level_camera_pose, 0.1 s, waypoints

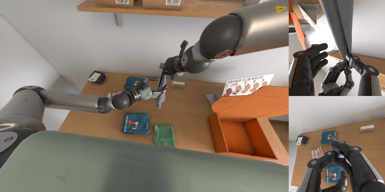R 116 344 388, -12 73 67, 97 24 -9, 0, tips 0 -4 143, 23 -5 144, 0 10 150, -23 -5 144. L 84 411 341, 81 18 56, -51 -26 82, 45, tips 0 32 145, 23 -31 146, 0 -30 147, -23 -30 147. Base. Head 7 57. Camera 1633, 0 84 54, 100 0 0
R529586347488573567597524491000t500500500i500500500m500500500r500500500 L521603335581518556449474582045t500500500i500500500m500500500r500500500 B500500500 E500500

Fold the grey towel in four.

R529586347488573567596525490001t500507497m500485494r500501500 L523603336581517556449474582045i500501500
